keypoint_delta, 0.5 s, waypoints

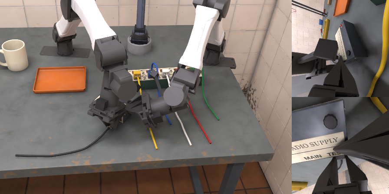R -71 758 742, -16 94 -30, 88 -1 -48, 24. L -30 726 792, -92 39 -6, 38 92 10, 0. Camera 1598, 3 65 76, 100 -5 0

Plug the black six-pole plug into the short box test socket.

R501500501511501497493500507 L500500500500500500500500500
